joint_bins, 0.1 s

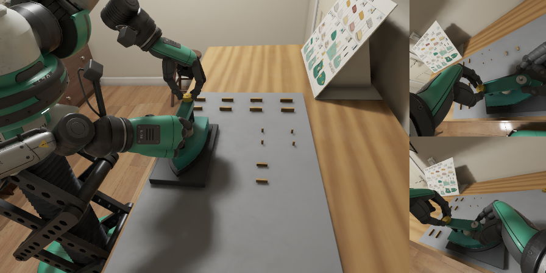R joints 96 72 -101 134 43 -24 109, 447 -47 121, 0 82 -58, 100 0 1, 13, tips 15 27 124, 15 64 125, 7 45 63, -10 43 56, -22 42 51. L joints 142 29 -121 125 80 -74 110, 444 60 142, 1 0 -100, -96 -28 -1, 15, tips 15 -33 124, 23 -64 125, 7 -62 125, -10 -43 56, -22 -42 51. Torso joints 229. Base. Camera 615 -492 442, -19 78 -60, 98 18 -9

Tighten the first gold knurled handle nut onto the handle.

128 128 128 128 128 128 128 0 128 128 128 128 128 128 128 128 128 128 128 128 128 128 128 128 135 127 132 123 136 112 1 128 128 128 128 128 128 128 128 128 128 128 128 128 128 128 128 128 128 128
